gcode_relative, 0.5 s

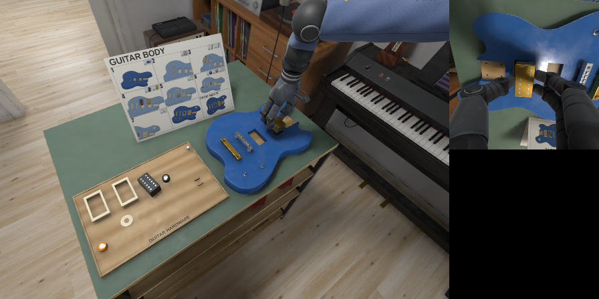R 759 -373 98, 0 1 -100, -18 98 1, 33, tips 0 -28 176, 15 28 178, -15 27 178. Base. Camera 328 86 699, 51 -30 -81, -44 -90 5

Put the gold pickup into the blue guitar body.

G91 G1 X2.3 Y-8.0 Z-8.5 A-0.3 B0.1 C-1.2 S18.3
